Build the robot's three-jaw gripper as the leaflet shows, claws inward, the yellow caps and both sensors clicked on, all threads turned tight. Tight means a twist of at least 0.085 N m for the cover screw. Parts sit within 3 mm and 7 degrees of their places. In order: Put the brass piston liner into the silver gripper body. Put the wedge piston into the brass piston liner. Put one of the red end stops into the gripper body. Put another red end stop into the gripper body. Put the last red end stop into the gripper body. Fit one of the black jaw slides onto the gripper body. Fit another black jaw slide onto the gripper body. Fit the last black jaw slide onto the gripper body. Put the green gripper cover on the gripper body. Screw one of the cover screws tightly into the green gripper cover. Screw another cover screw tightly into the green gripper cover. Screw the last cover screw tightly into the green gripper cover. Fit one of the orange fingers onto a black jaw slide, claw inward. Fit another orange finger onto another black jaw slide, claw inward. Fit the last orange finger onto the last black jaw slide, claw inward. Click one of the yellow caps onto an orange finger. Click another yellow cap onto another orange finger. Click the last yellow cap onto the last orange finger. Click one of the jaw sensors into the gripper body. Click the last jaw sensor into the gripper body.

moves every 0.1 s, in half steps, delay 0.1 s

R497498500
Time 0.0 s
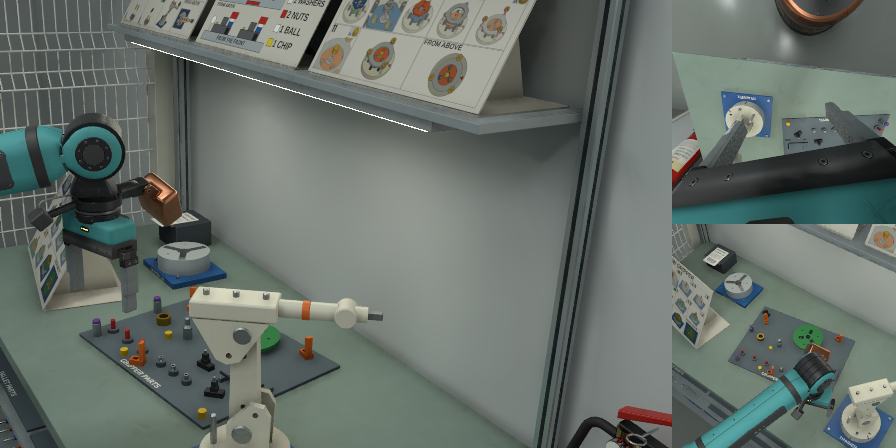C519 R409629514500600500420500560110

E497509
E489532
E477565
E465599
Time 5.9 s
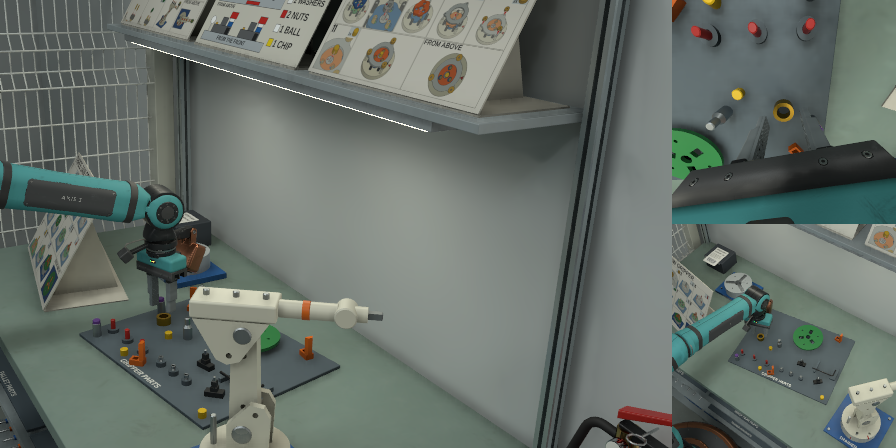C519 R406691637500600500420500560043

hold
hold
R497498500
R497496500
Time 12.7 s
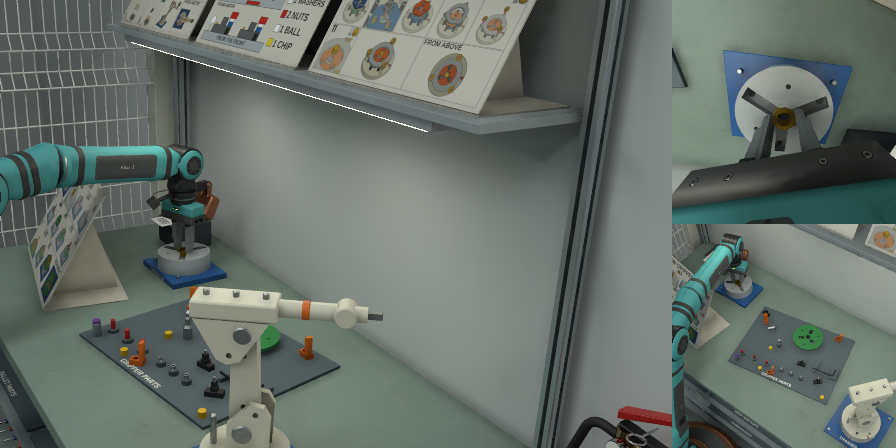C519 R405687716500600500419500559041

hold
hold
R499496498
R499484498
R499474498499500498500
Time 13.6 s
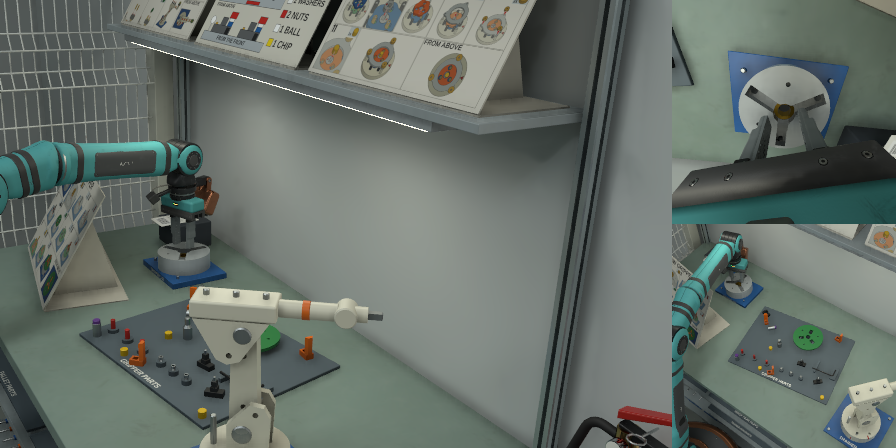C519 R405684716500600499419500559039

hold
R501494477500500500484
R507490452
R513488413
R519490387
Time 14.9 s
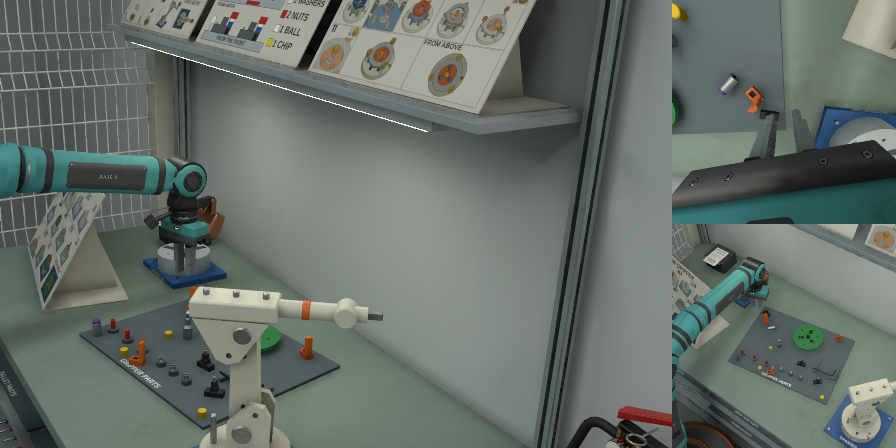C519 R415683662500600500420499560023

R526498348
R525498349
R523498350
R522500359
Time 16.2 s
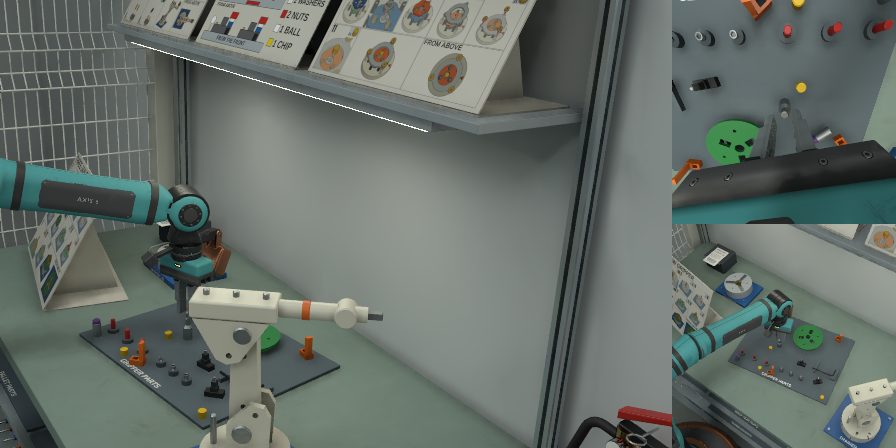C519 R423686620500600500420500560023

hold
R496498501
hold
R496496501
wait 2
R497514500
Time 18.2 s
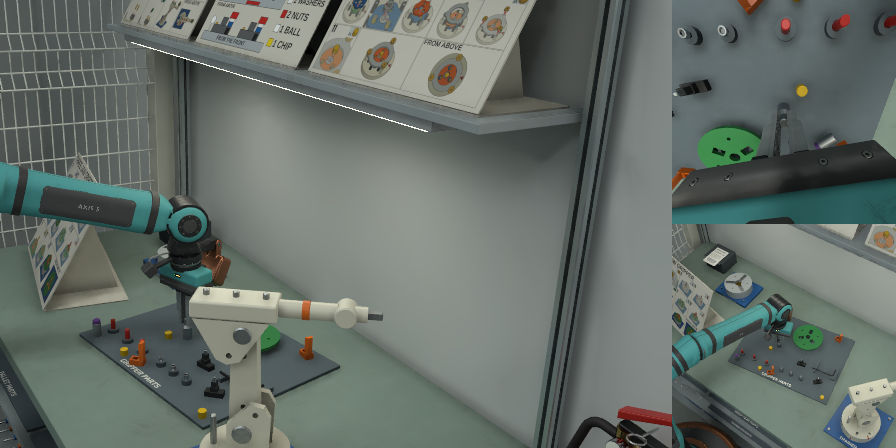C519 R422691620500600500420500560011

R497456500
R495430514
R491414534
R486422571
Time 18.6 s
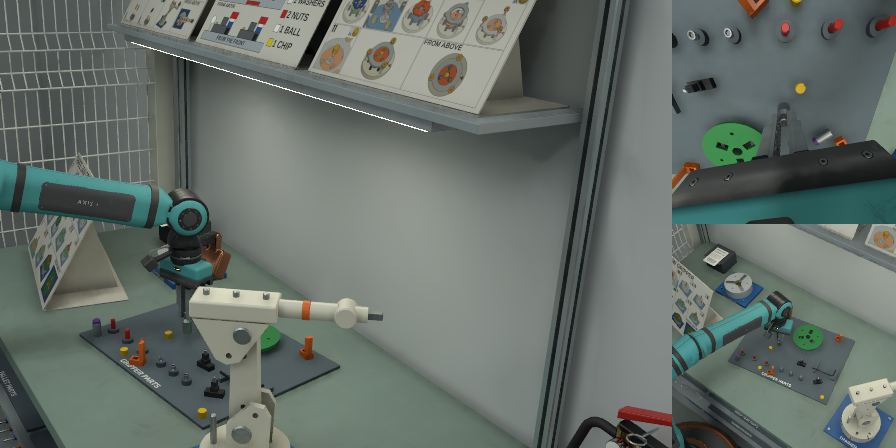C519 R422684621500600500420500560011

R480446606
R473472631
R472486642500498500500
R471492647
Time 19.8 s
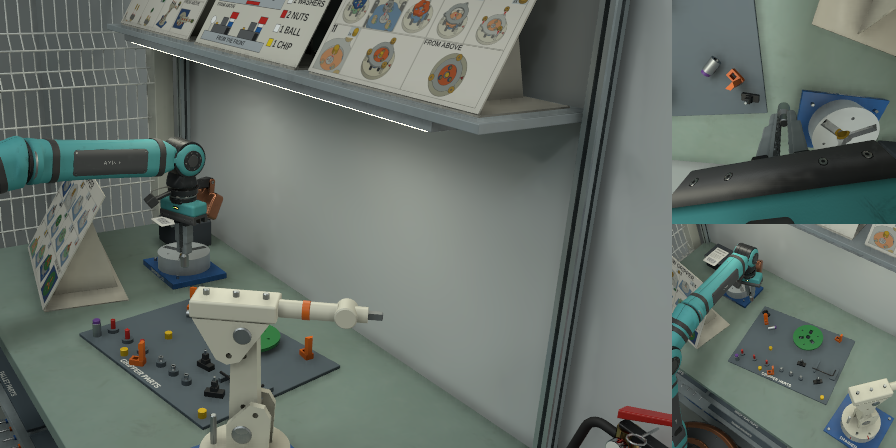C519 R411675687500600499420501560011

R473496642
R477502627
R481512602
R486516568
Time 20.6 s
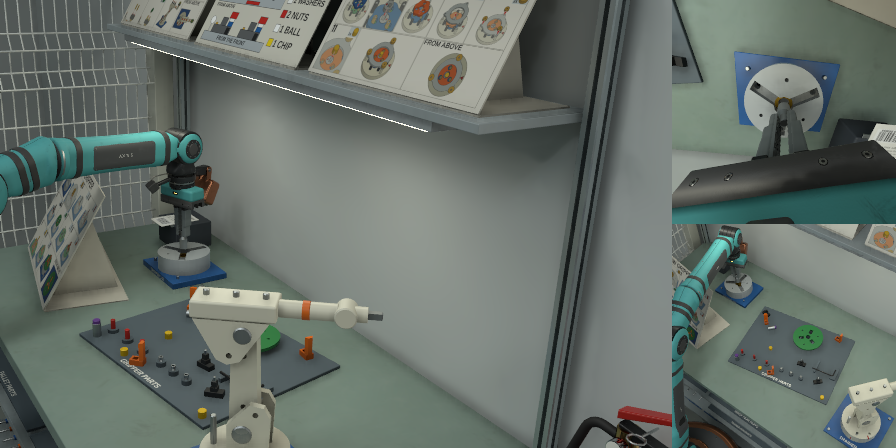C519 R405677717500600500420500560011

hold
R499498498
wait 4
R499496496
hold
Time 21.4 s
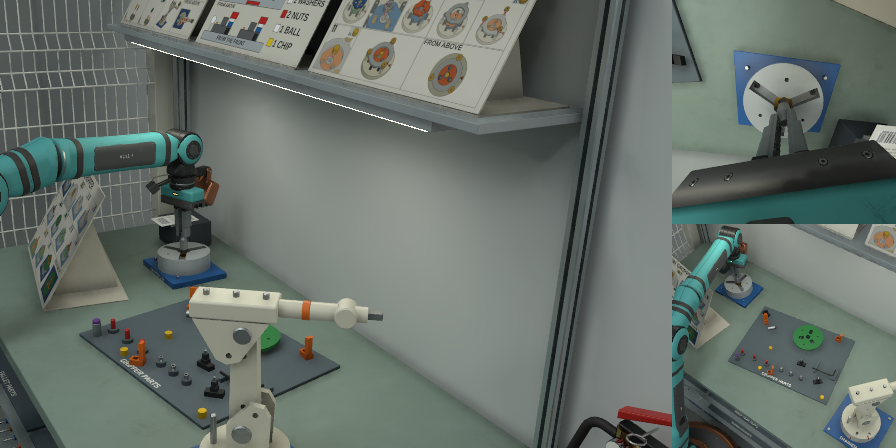C519 R405678717500600499419500559011

hold
R499498498
hold
hold
R499504498
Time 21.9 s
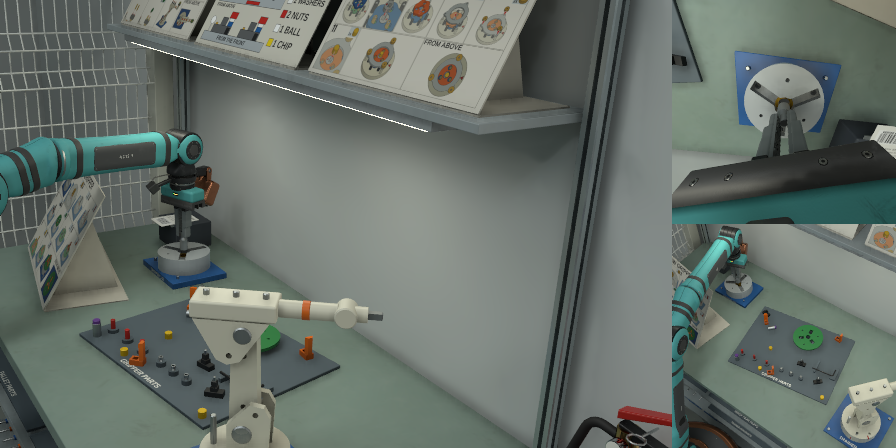C519 R405678717500600499419500559011

R497512500
R497520500
R497524500
R499524498
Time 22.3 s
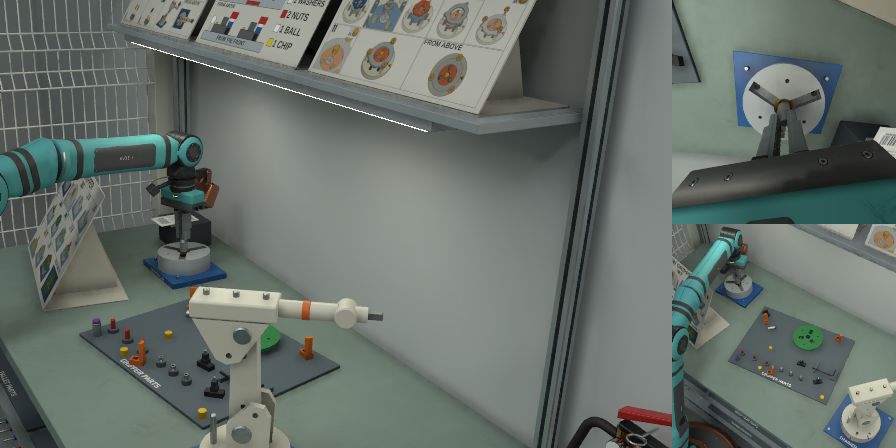C519 R405680717500600499419500559011

R499522498
R499522498
R499520498
R499514498
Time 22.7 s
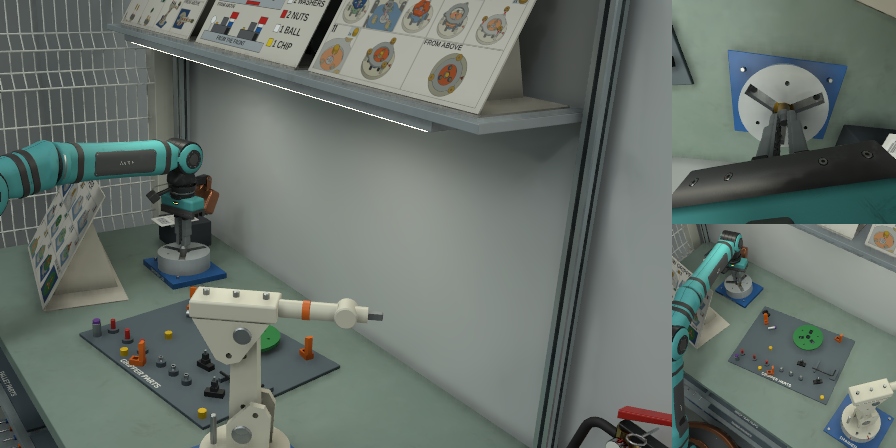C519 R405685717500600499419500559011

hold
hold
hold
R499498498500500500510
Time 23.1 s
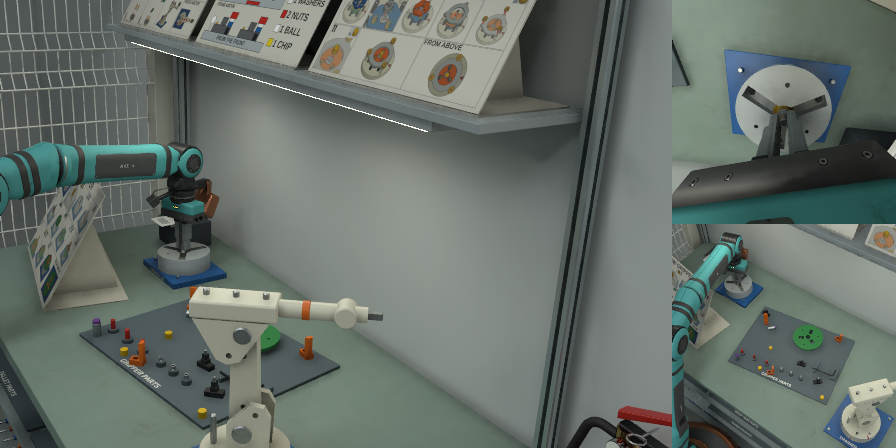C519 R405686717500600499419500559011

hold
hold
hold
R499492498
R499470496
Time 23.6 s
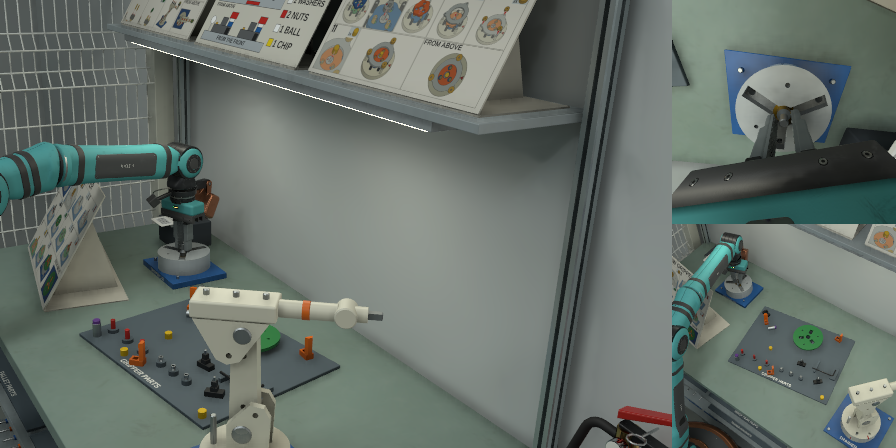C519 R405687717500600499419500559021

R497444490
R495434459
R490440425
R488460388
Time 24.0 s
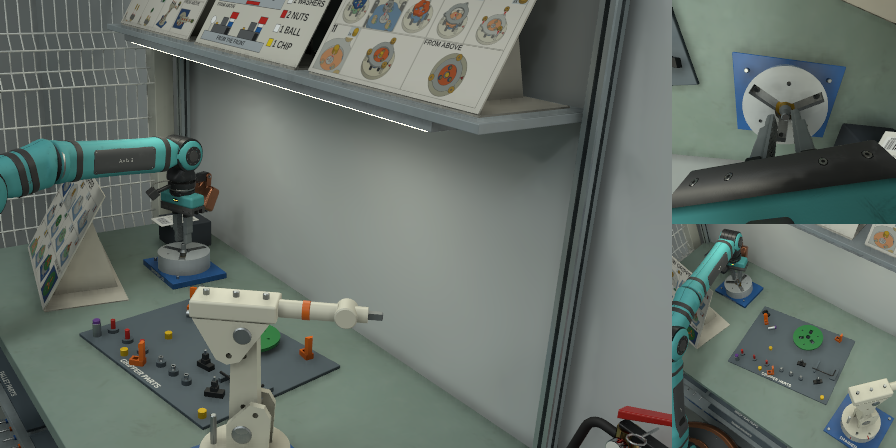C519 R405679714500600499419500559021

R485476365
R486490352500502500500
R484496349
R480496347
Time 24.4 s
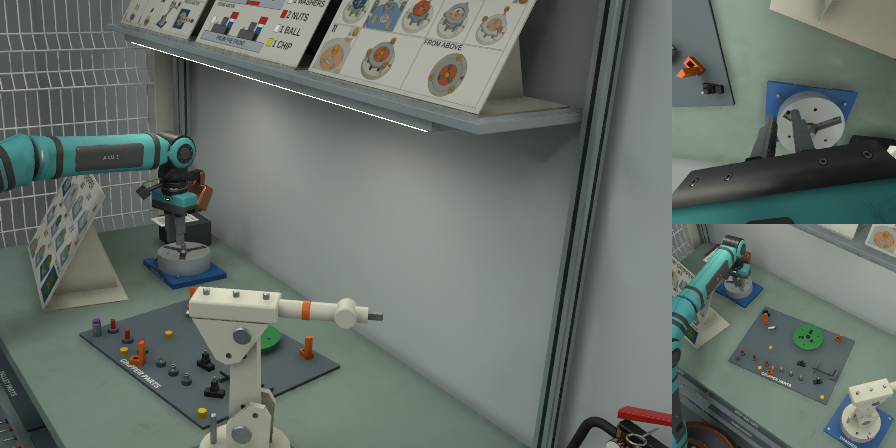C519 R403675692500600500419500559021

R474496347
R464496350
R456498353
R446498356
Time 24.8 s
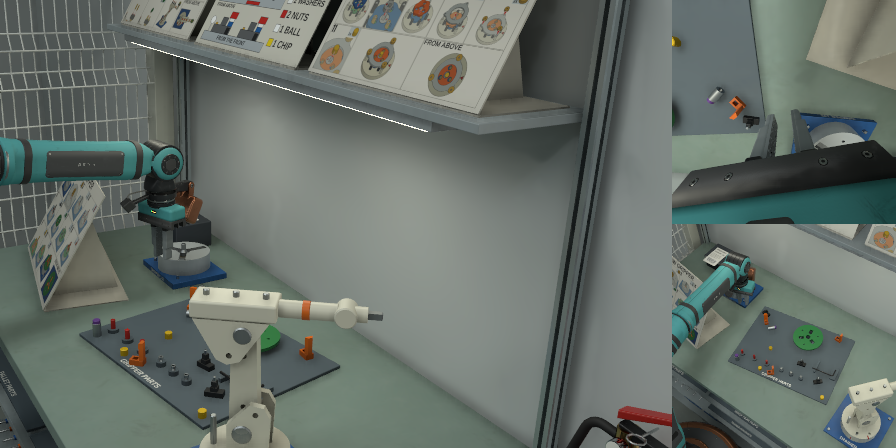C519 R399675667500600500420500559021

R441498357500502500500
R438498359
R437502362
R442518373
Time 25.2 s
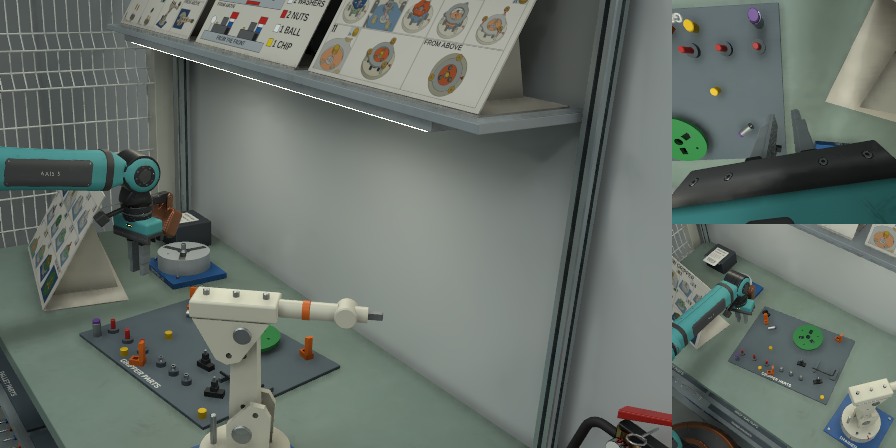C519 R389675643500600501420500560021

R449540393
R466566428
R481580462
R494564485
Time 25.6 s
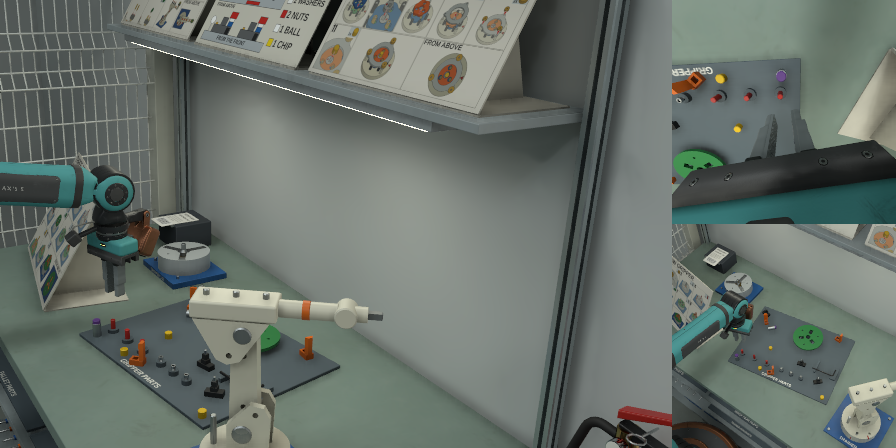C519 R382683627500600501420500560021

hold
hold
hold
hold
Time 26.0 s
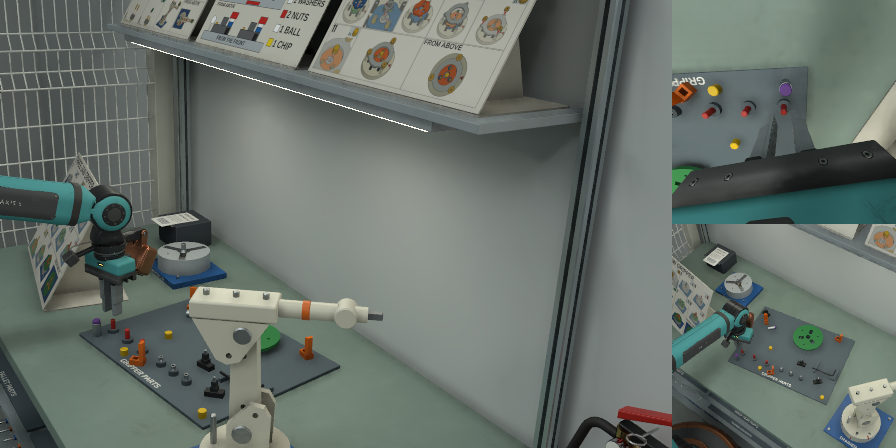C519 R382689626500600500420500560021

R497514500
R497528500
R499532498
R499524498
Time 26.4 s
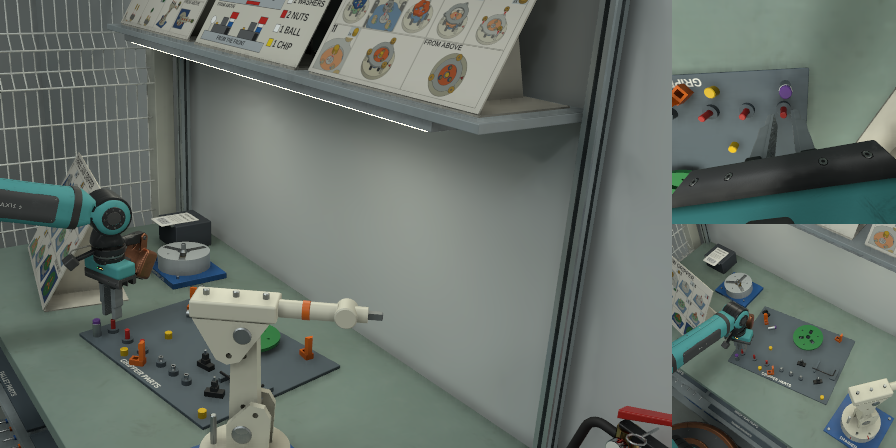C519 R382693626500600500420500560021

R499514498
hold
hold
hold
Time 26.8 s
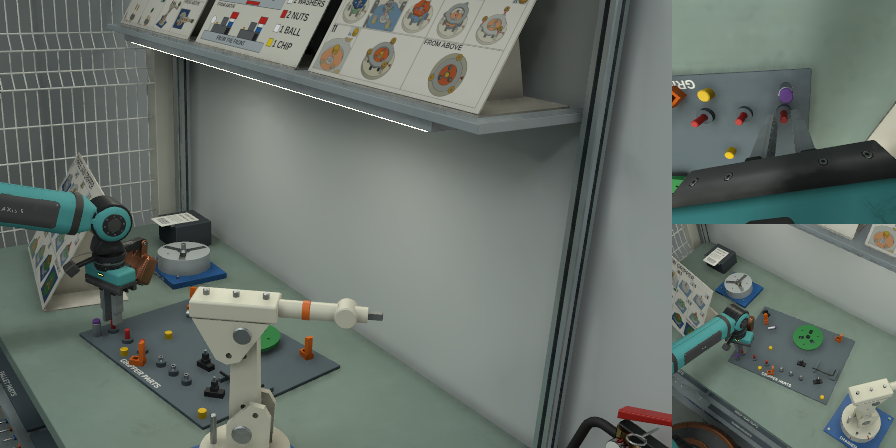C519 R382695626500600500420500560021

hold
R499496498500500500479
hold
hold
hold
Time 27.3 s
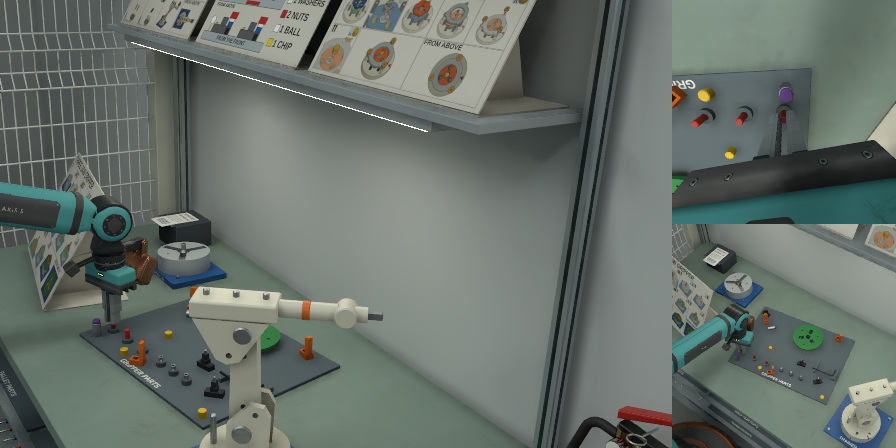C519 R382695626500600500420500560009

R497482500
R498452501
R508426517
R523414543
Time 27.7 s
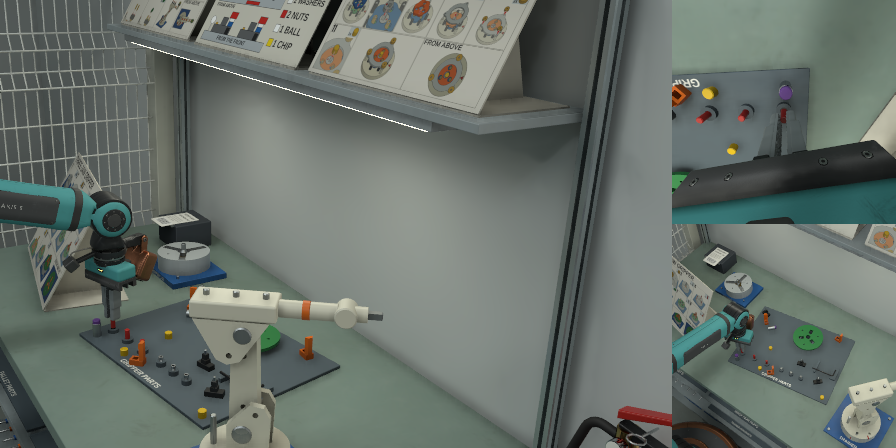C519 R382689626500600500420500560009

R542428579
R558452609
R569476631
R573490643500498500500
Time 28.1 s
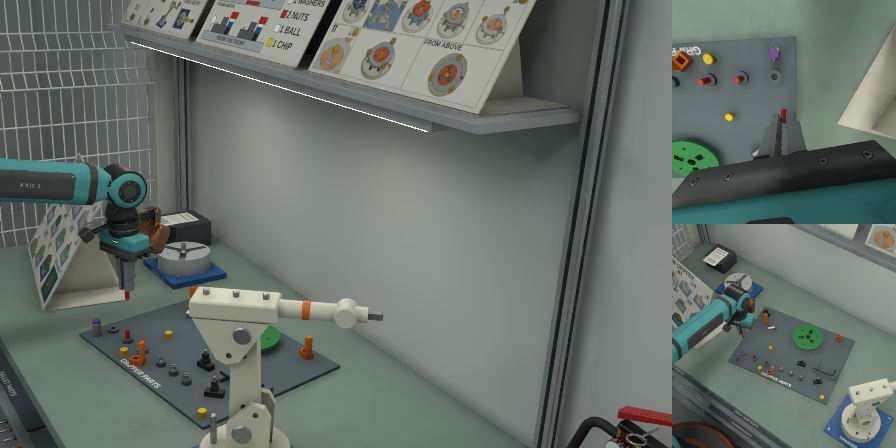C519 R390679642500600500420500560009

R568494649
R558496654
R546496658
R534496659
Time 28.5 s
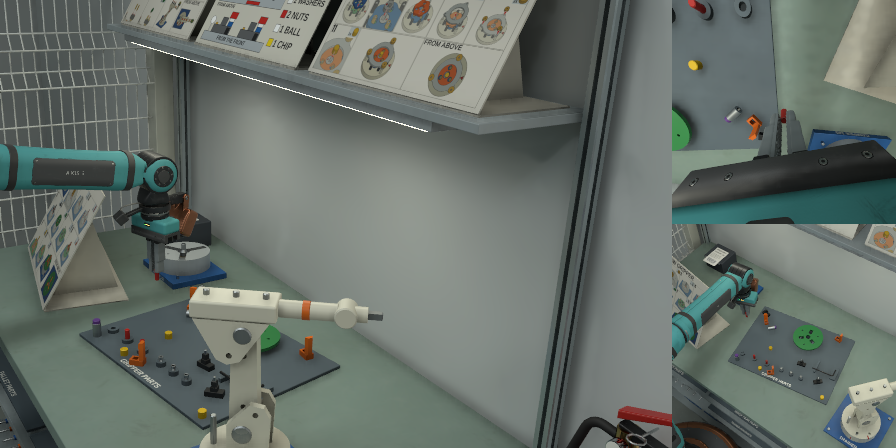C519 R401679667500600499420500560009

R525496661502498499500
R520496657
R516502643
R512512615
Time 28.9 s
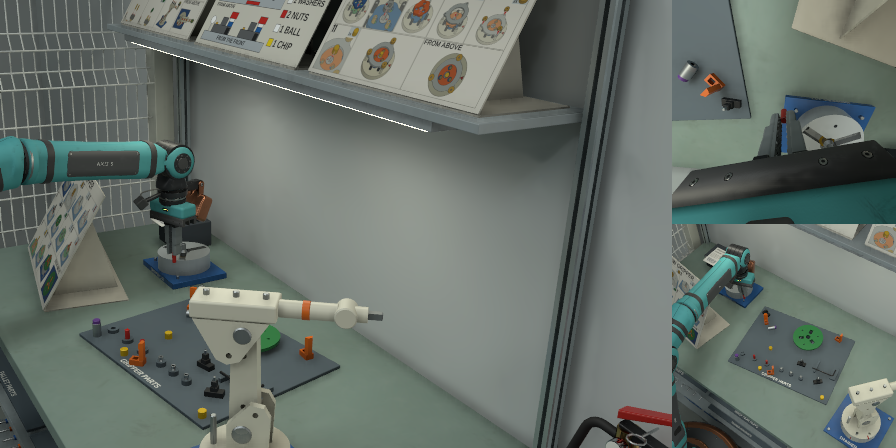C519 R405678693500600499419501559009

R508516579
R503514542
hold
hold
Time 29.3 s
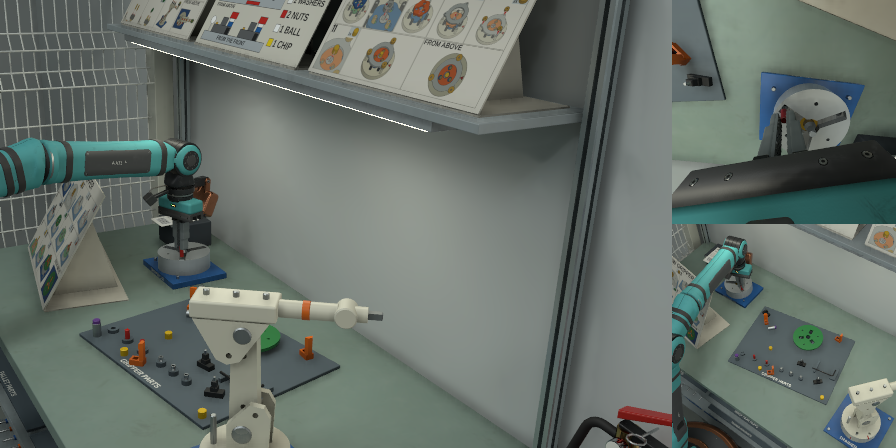C519 R406681703500600500419500559009

hold
R497508500
R497516500
R497522500
R499524498
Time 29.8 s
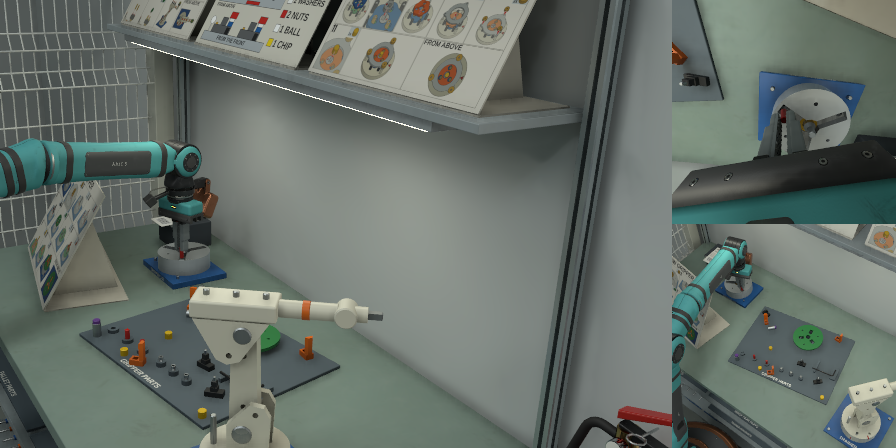C519 R406683703500600500419500559009

R499524498
R499522498
R499514498
hold
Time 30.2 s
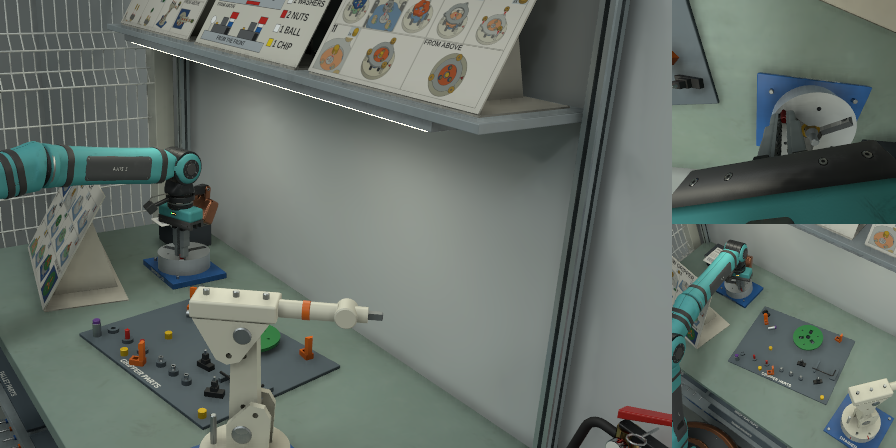C519 R406687703500600500419500559009

hold
hold
R499498498500500500512
hold
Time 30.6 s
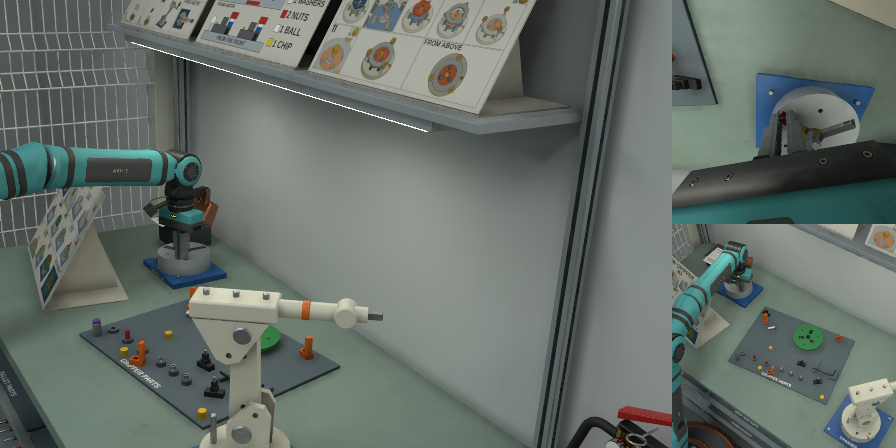C519 R406688703500600500419500559010

hold
hold
R496496495
R494484482
R491474457
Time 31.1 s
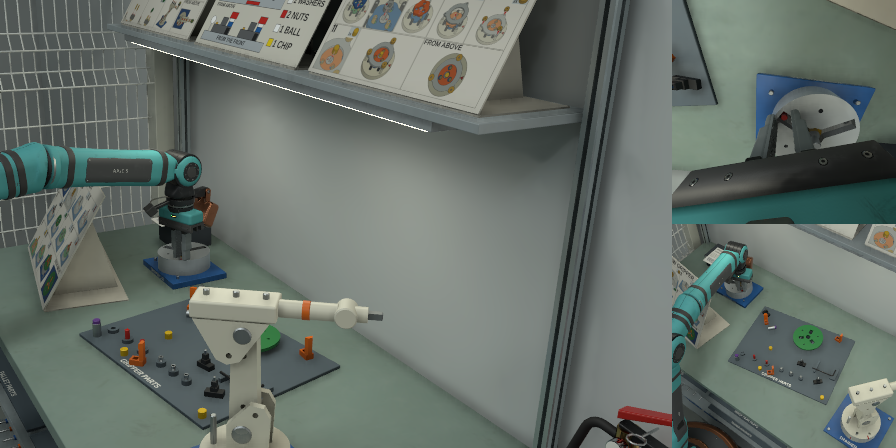C519 R406688703500600500419500559021

R485472419
R481478383
R476488354
R472494342
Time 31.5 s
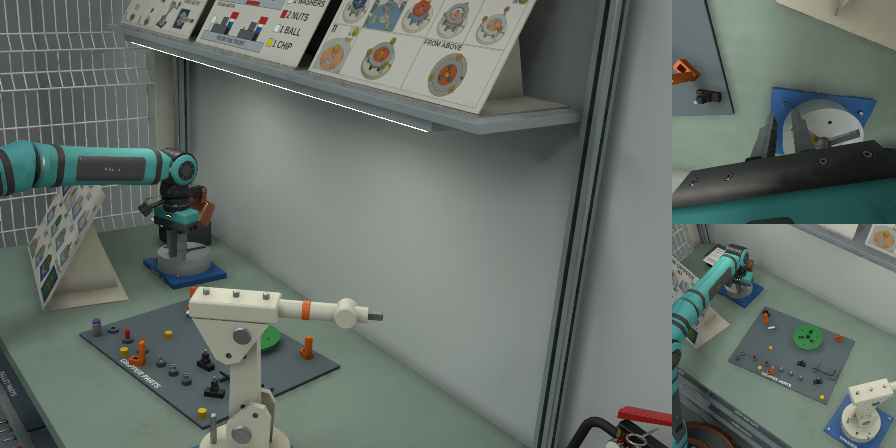C519 R404684689500600500419500559021

R471498338500502500500
R471498338
R472498337
R471498337
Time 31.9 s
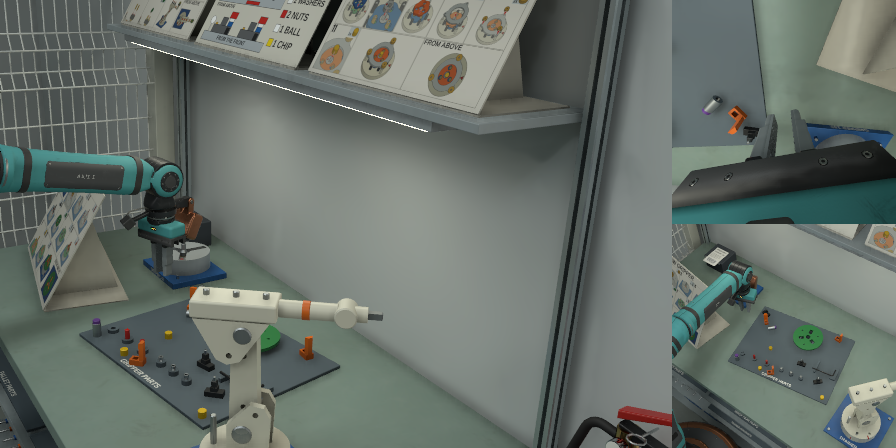C519 R400684663500600501420500560021

R472498334
R470498335
R472498339
R472504349497502500500
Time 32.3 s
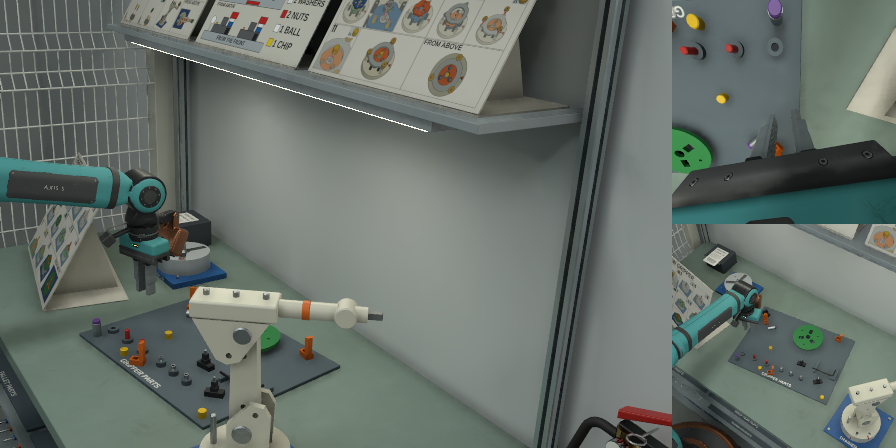C519 R395684636500600501420500560021

R479518378
R484532412
R491530452
hold
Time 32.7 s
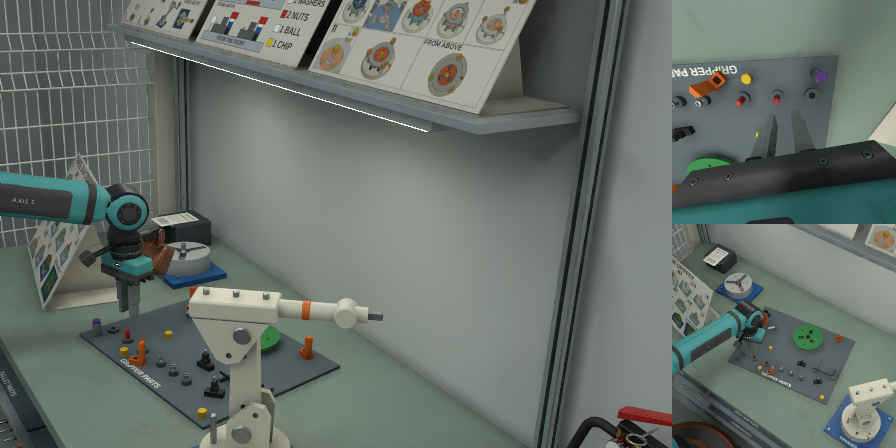C519 R392688616500600500420500560021

hold
R498498497500500500500
R499498498
hold
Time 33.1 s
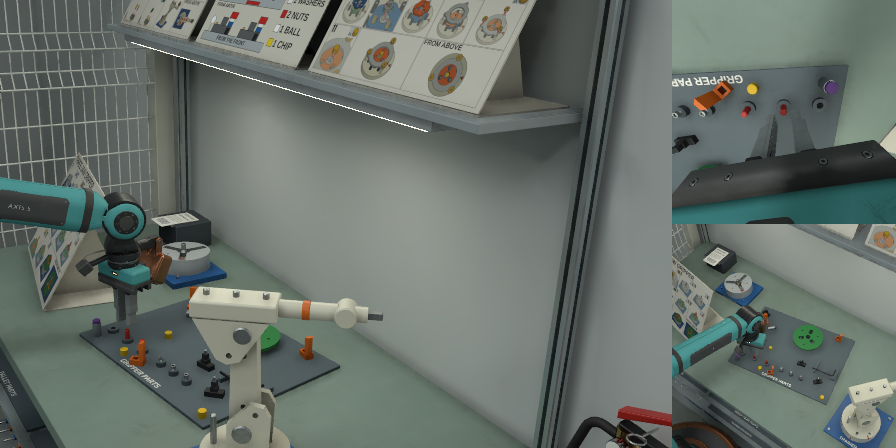C519 R392689615500600500420500560021

R499506498
R499520498
R499530498
R499530498
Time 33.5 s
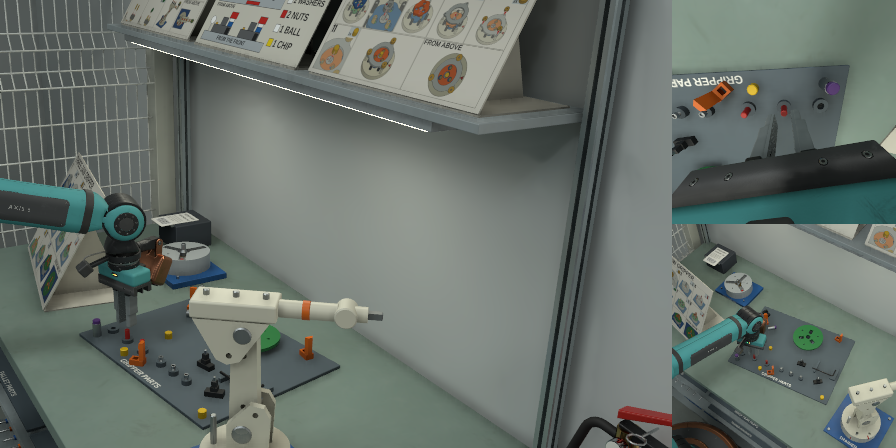C519 R392691615500600500420500560021

R499520498
hold
hold
hold
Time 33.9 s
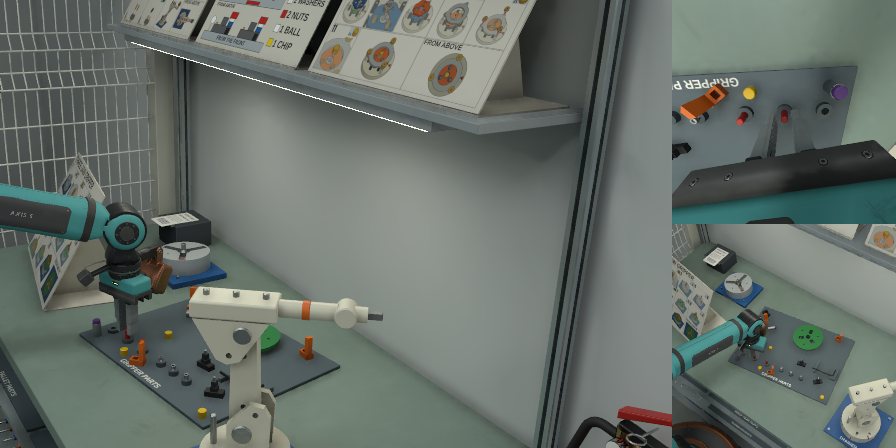C519 R392695615500600500420500560021

R497498500500500500479
hold
hold
hold
R498492501
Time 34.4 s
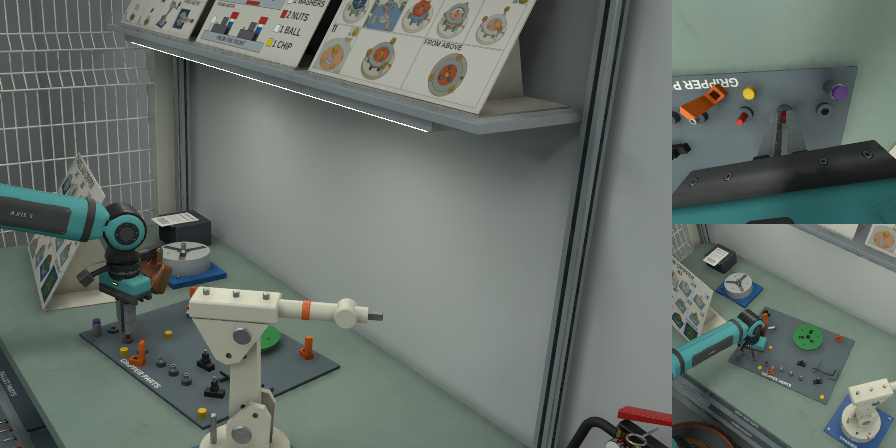C519 R392695615500600500420500560009

R498466501
R499438506
R503418530
R508418564
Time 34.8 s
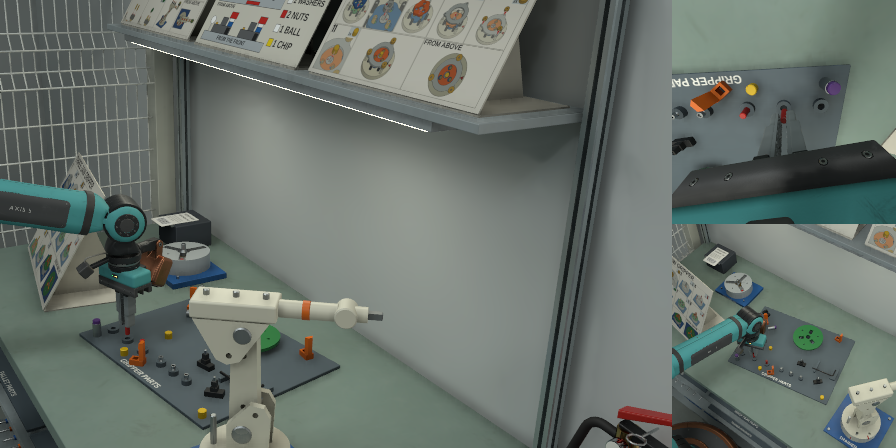C519 R392687616500600500420500560009

R515440606
R520466635
R520484653
R521494660
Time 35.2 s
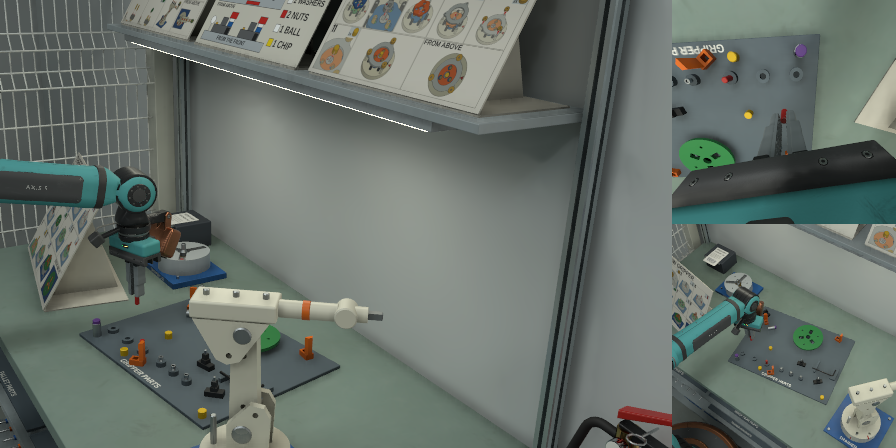C519 R395679636500600499420500560009

R519496661502498499500
R518496662
R512496662
R505496664
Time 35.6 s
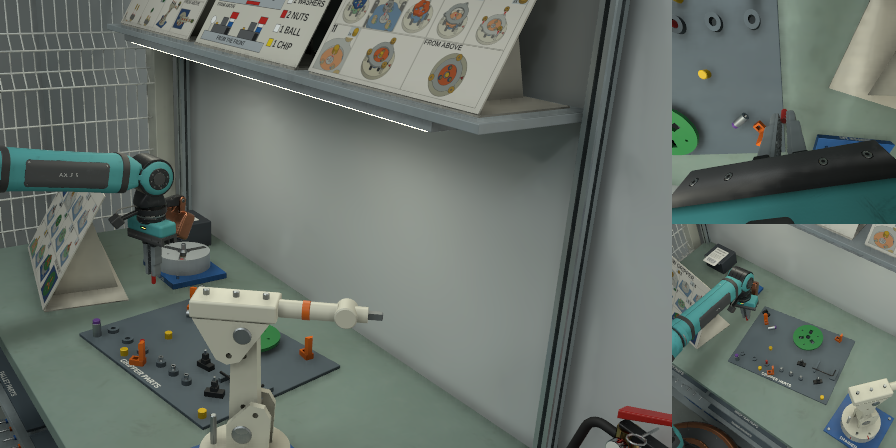C519 R399679662500600499420501560009

R495496664
R486496662
R481496662503498500500
R478498661
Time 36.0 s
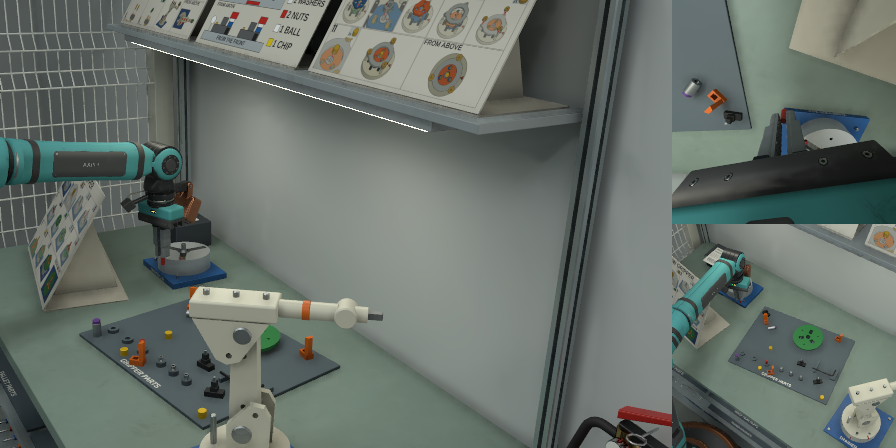C519 R397678689500600499420501559009

R477498661
R478500655
R481506630
R484514601
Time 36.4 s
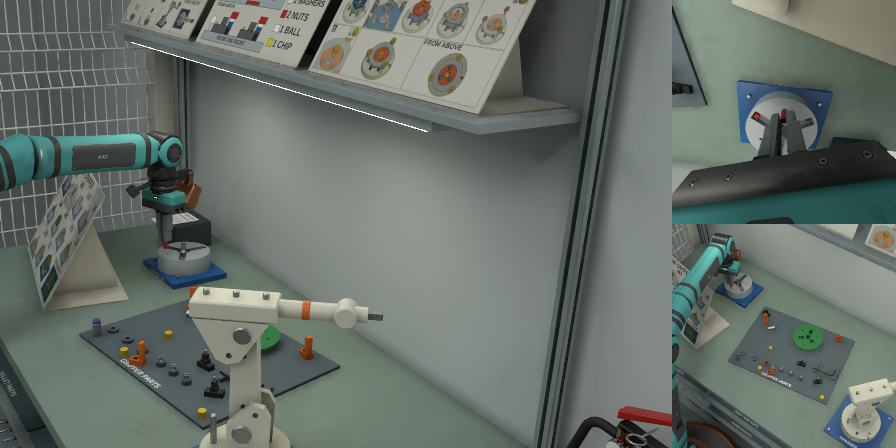C519 R394679715500600500419501559009

R491516559
R496512528
hold
R500500500500500500500
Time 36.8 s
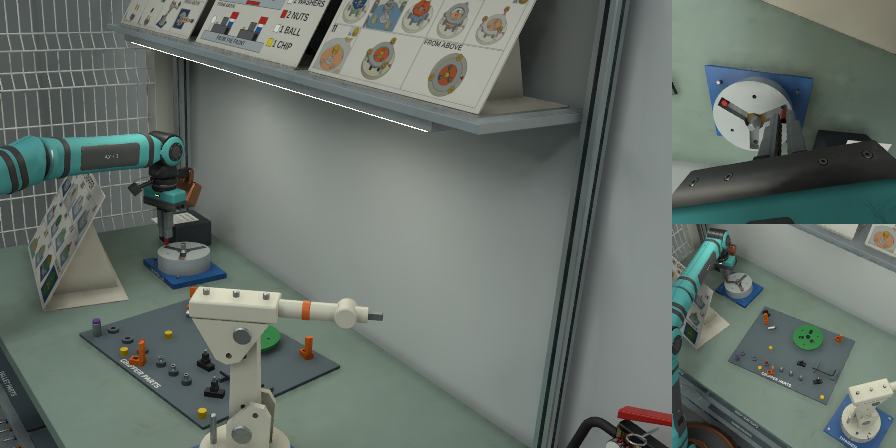C519 R393681723500600500419500559009

hold
hold
R499506498
R499514496
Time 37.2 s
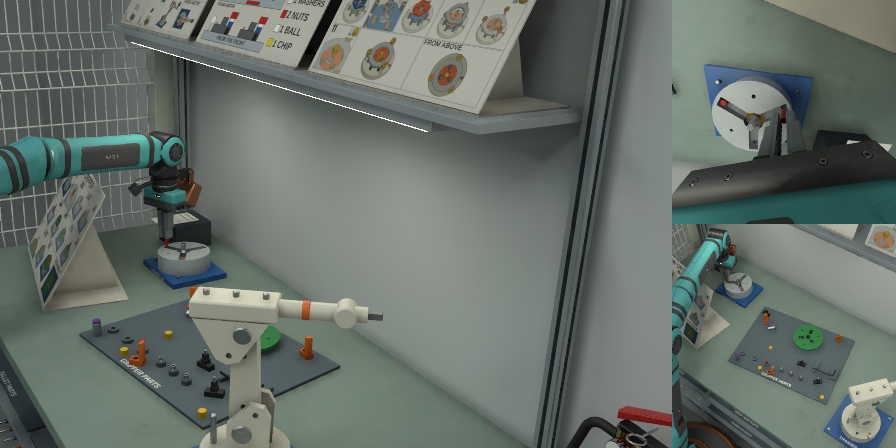C519 R393681723500600500419500559009

R499522496
R499524496
R499524498
R499522498
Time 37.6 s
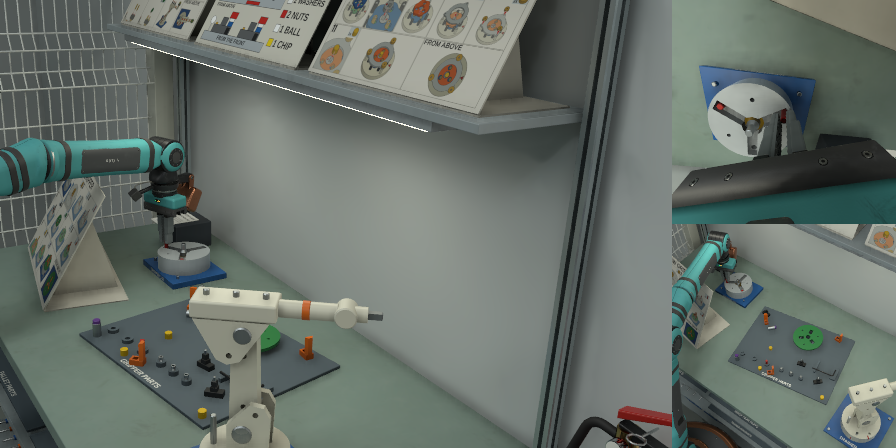C519 R393686722500600500419500559009

R499516498
R499508498
hold
hold
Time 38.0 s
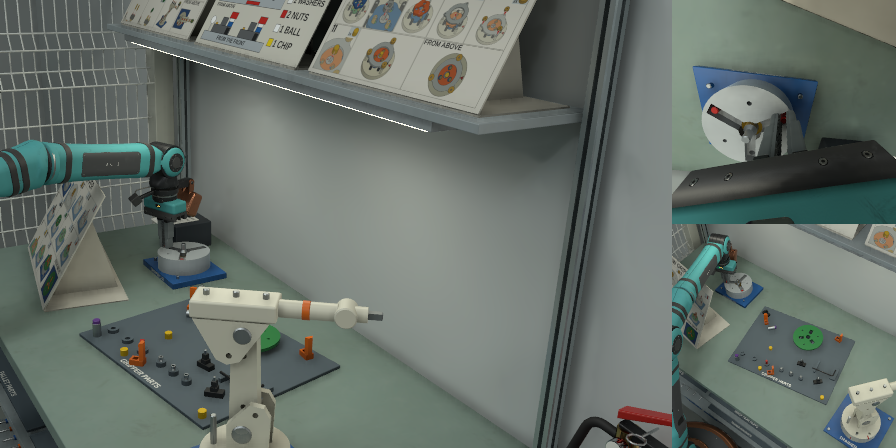C519 R393688723500600500419500559009

R499498498500500500512
hold
hold
hold
R499494496
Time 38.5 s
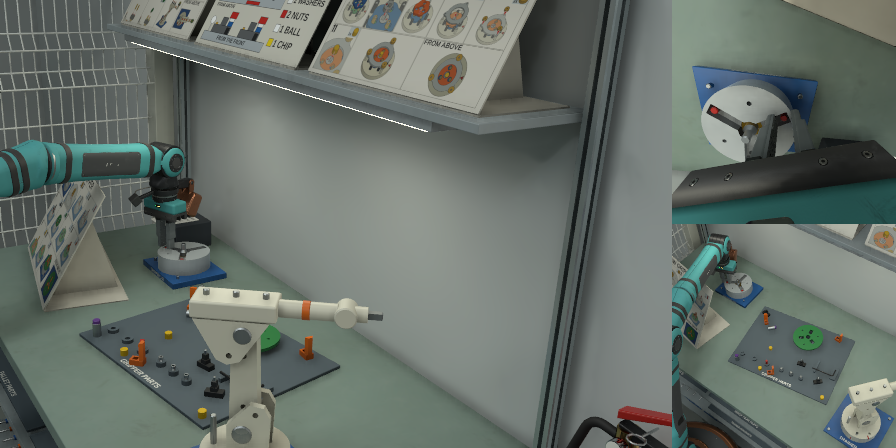C519 R393688723500600500419500559021

R501484482
R506472461
R515472425
R521480393
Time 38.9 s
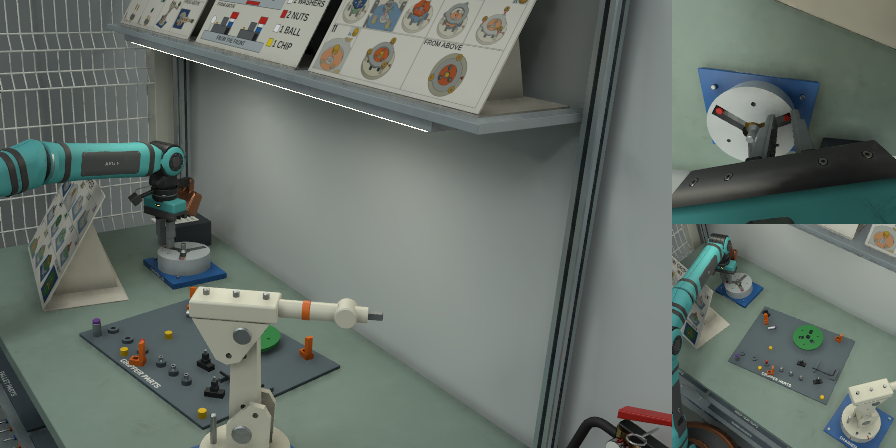C519 R394686719500600500419500559021

R526490370
R528494356
R528496351
R529498350
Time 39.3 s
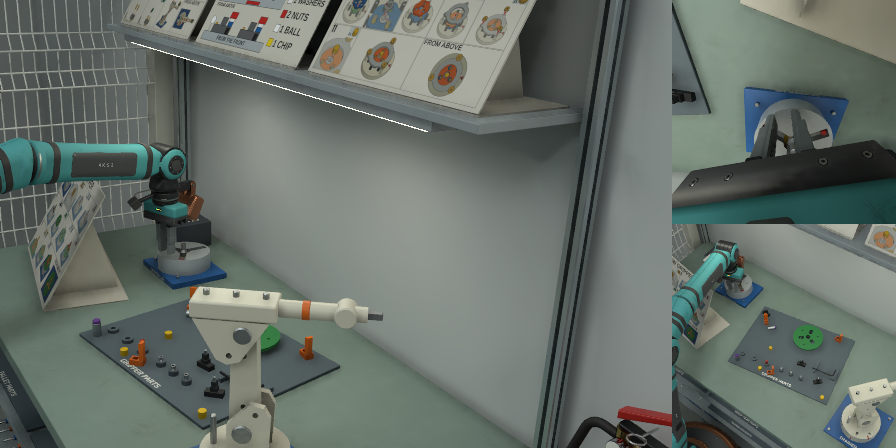C519 R398684698500600500419500559021

R528498351
R526498350499502498500
R521498349
R515496348
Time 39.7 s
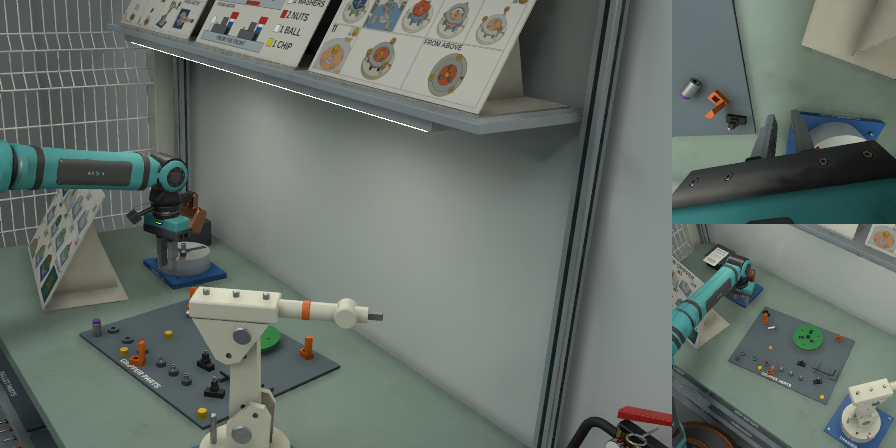C519 R403684673500600500419500559021

R507498348
R499498348
R494498348
R491496347498500501500
